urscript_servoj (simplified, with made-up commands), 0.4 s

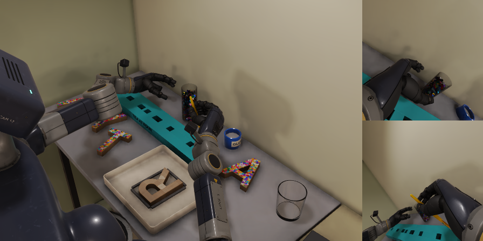R joints 28 56 -72 89 6 -13 115, 604 81 237, 22 96 -14, 92 -16 35, 4, tips 16 35 125, 21 55 126, 4 53 125, -13 52 122, -28 50 109. L joints 8 86 114 48 -25 -68 -29, 734 361 117, 49 -79 -37, -85 -52 0, 84, tips 15 2 124, 24 -96 126, 6 -96 125, -10 -40 66, -21 -39 59. Torso joints 462. Base. Camera -89 -632 926, 53 60 -59, 73 -68 -2
right: servoj([0.4800, 0.9846, -1.2644, 1.5595, 0.1122, -0.2211, 2.0109])
right: rq_move(245)
right: set_thumb([0.016, 0.035, 0.125])
right: set_index([0.021, 0.055, 0.126])
right: set_middle([0.004, 0.053, 0.125])
right: set_ring([-0.013, 0.052, 0.122])
right: set_little([-0.028, 0.050, 0.109])
left: servoj([0.1335, 1.5060, 1.9872, 0.8300, -0.4386, -1.1950, -0.5046])
left: rq_move(32)
left: set_thumb([0.015, 0.002, 0.124])
left: set_index([0.024, -0.096, 0.126])
left: set_middle([0.006, -0.096, 0.125])
left: set_ring([-0.010, -0.040, 0.066])
left: set_little([-0.021, -0.039, 0.059])
set_torso([0.462])
set_base([0.000, 0.000, 0.0000])

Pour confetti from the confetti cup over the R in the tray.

right: servoj([0.7506, 1.1039, -1.5934, 1.6964, 0.2333, 0.1450, 2.0002])
right: rq_move(255)
right: set_thumb([0.016, 0.053, 0.119])
right: set_index([0.020, 0.045, 0.123])
right: set_middle([0.004, 0.049, 0.123])
right: set_ring([-0.012, 0.050, 0.121])
left: servoj([0.1330, 1.5061, 1.9870, 0.8301, -0.4387, -1.1939, -0.5042])
left: rq_move(33)
left: set_thumb([0.015, 0.003, 0.124])
